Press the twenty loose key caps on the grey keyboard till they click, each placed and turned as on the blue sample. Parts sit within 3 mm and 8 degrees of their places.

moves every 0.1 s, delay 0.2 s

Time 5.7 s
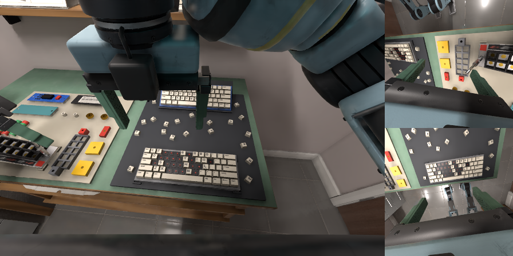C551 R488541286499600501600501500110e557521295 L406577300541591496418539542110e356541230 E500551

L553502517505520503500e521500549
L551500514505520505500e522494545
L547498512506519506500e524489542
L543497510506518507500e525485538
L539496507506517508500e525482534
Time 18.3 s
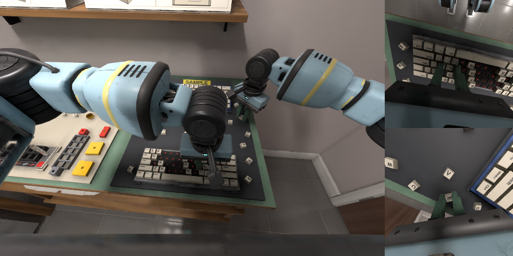C551 R550600344500600500440500580017e602546287 L511595289507600499401507512025e430532297 E500551

R462481475500513499500e489490506 L468496526501521504500e476495496
R452490467499516500500e483494508 L459499534502525504500e469496495
R445496462499517500500e477499510 L453500540501527503500e463499491
R443499460500517500500e471502511 L451500541501528502500e462501490
R442501459500517500500e466502512 L450500541501528501500e465503487
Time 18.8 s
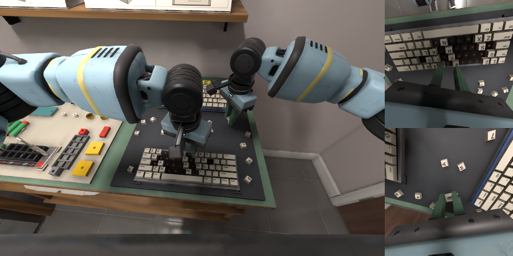C551 R532591332500600500459500591017e597541290 L496592302501600500411501546025e420530295 E500551

R442501459500518500500e461502511 L450500541500528501500e467503488
R442501460499518500500e456502510 L450500541500528501500e472503488
R443503461499517500500 L451501540500528501500e478504490
R448505464500515500500 L455503537501525500500e482503491
R456506469500514500500 L462504532501522500500
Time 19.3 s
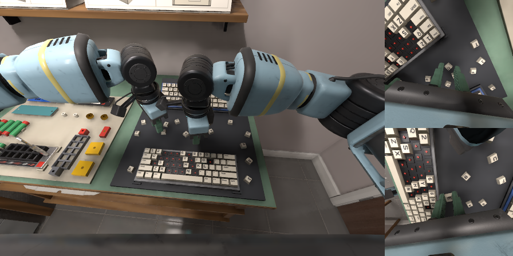C551 R500591310501600500490500600017e578542296 L469592324500600500446500584025e402531289 E500551

R469504479500510501500 L473503523501516500500
R481503487500506501500 L485502513500510501500
R491500494 L494500506
hold
hold
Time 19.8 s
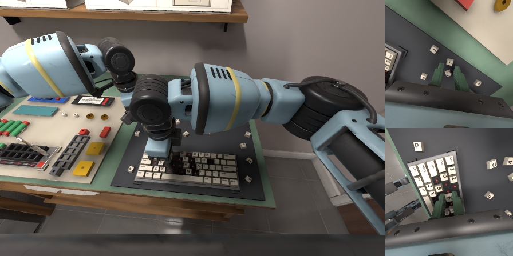C551 R482594298500600500509500600017e560544297 L454594337500600499473500596025e396534286 E500551

L500500500
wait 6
R498500501500501500500 L500505501
R497501502 L500512501
R497503502 L500519500
R498503501 L500520500
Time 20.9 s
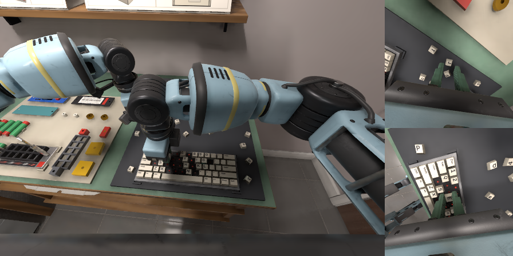C551 R481594298500600500510500600017e559544297 L454595338499600500473500596025e396534286 E500551

R498502501 L500517500
R499502501 L500511500
R500501500 L500506500
L500502500
hold
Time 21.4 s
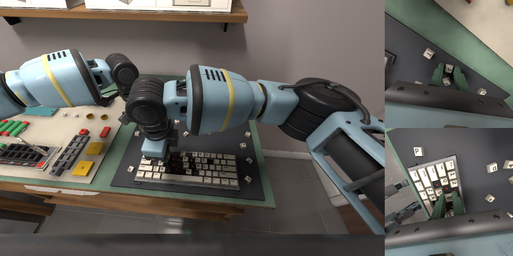C551 R480595299500600500510500600017e557545297 L454603338499600500473500596025e396538287 E500551

hold
R500500500500501500515 L500501500500500499489
R500500500500501500508
hold
hold
R500498498499500500500 L499501501500500500496
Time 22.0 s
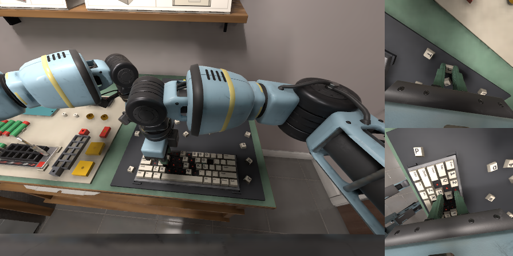C551 R480595299500600500510500599026e557545297 L454603338500600500473500596018e396539287 E500551

R500495494497500500500
R500495490496500500500
R501497487495500500500 L500501500
R501502489495500500500
R501507494
